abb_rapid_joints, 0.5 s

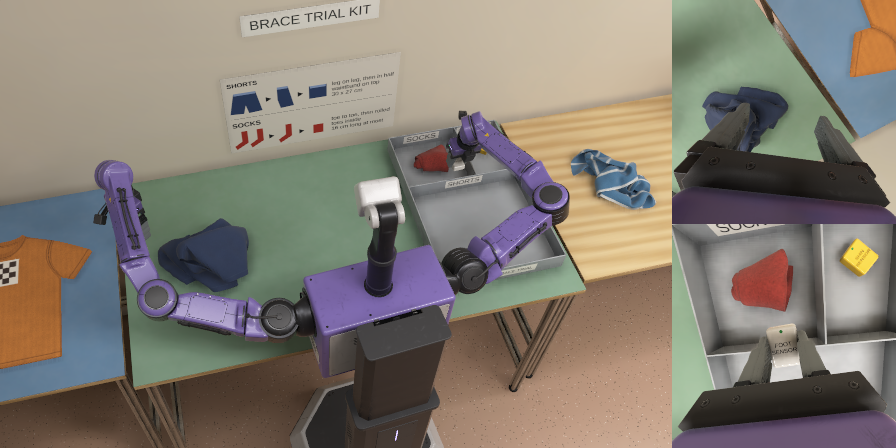R joints 146 71 32 96 77 84 -7, 536 -449 120, 26 1 -96, 0 -100 -1, 37. L joints 110 71 92 69 -32 -147 3, 493 549 223, 0 0 -100, 82 58 0, 92. Torso joints 645. Base. Camera -767 381 1770, 57 -19 -80, -30 -95 1
T_ROB_R: MoveAbsJ [146.4,70.8,32.4,96.1,77.1,84.2,-7.4], vmax, fine, tool0;
T_ROB_R: g_MoveTo 37.2;
T_ROB_L: MoveAbsJ [110.4,71.0,92.2,69.4,-31.6,-147.5,3.2], vmax, fine, tool0;
T_ROB_L: g_MoveTo 92.0;
Set_torso [645.0];
Set_base [0.0,0.0,0.0];

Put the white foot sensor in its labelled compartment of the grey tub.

T_ROB_R: MoveAbsJ [138.2,68.5,33.0,76.1,84.6,81.2,-21.9], vmax, fine, tool0;
T_ROB_R: g_MoveTo 32.7;
Set_base [0.1,0.0,0.0];
